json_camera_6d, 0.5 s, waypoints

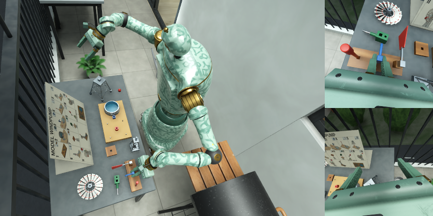R -449 -321 1086, -73 63 26, -55 -77 34, 103. L -159 360 1047, -74 52 43, -32 -83 45, 13. Base. Camera 1144, 20 -52 -83
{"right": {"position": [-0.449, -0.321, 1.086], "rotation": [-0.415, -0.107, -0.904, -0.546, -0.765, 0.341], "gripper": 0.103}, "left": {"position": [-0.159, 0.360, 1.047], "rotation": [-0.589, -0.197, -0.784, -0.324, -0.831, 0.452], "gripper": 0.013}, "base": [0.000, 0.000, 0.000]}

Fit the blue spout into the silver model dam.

{"right": {"position": [-0.449, -0.321, 1.086], "rotation": [-0.415, -0.107, -0.904, -0.546, -0.765, 0.341], "gripper": 0.103}, "left": {"position": [-0.159, 0.358, 1.043], "rotation": [-0.589, -0.196, -0.784, -0.324, -0.831, 0.452], "gripper": 0.000}, "base": [0.000, 0.000, 0.000]}
